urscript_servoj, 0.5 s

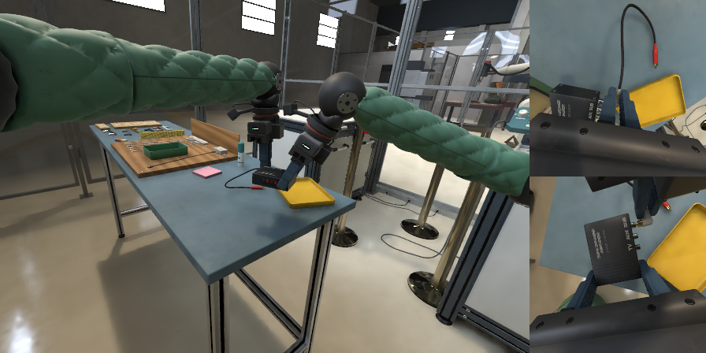R joints 45 64 -38 129 69 -87 27, 668 -318 114, 38 19 -90, 43 -90 0, 65. L joints 91 -6 -89 69 93 -89 101, 771 -335 114, -5 -3 -100, 43 -90 1, 8. Torso joints 612. Camera 315 66 323, 70 -61 -37, -64 -76 5
servoj([0.7882, 1.1089, -0.6561, 2.2454, 1.2082, -1.5175, 0.4758]) # right
rq_move(105) # right
servoj([1.5897, -0.1011, -1.5580, 1.2070, 1.6318, -1.5597, 1.7555]) # left
rq_move(237) # left
set_torso([0.612])

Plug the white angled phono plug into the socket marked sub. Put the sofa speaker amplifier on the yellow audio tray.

servoj([0.7875, 1.1104, -0.6551, 2.2475, 1.2004, -1.5165, 0.4826]) # right
rq_move(128) # right
servoj([1.5881, -0.0753, -1.5567, 1.2473, 1.6303, -1.5625, 1.7684]) # left
rq_move(255) # left
